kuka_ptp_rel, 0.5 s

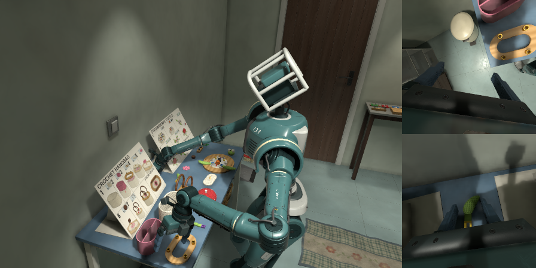R joints 55 19 -65 42 -149 45 46, 691 -252 16, 58 -13 -80, -19 -98 2, 53. L joints 31 79 -37 115 -116 80 -15, 425 417 189, 28 13 -95, -70 -65 -30, 110. Torso joints 420. Base. Camera 256 1146 1003, 8 -89 -45, -100 -10 2

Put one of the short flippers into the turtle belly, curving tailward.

R: PTP_REL {A1 -0.37, A2 1.12, A3 0.07, A4 2.26, A5 -0.07, A6 0.57, A7 0.47}
R: GRIP(12.8)
L: PTP_REL {A1 -0.14, A2 0.33, A3 0.04, A4 0.27, A5 0.11, A6 -0.22, A7 0.15}
